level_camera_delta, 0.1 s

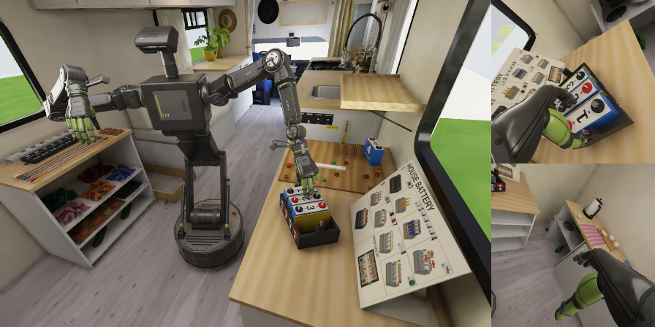R -603 344 772, -1 100 0, 32 0 -95, 96, tips 15 -12 123, 21 106 124, 4 106 125, -13 107 122, -28 104 102. L 195 601 695, 9 100 2, -18 0 98, 63, tips 16 -5 124, 24 -84 125, 6 -84 125, -10 -41 62, -21 -39 57. Base. Camera 726, -4 56 83, 100 7 0

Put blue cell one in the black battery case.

R500500500500500500500 L500501500500500500495t500495500i499500500m500500500r500500501l500500502 B500500500
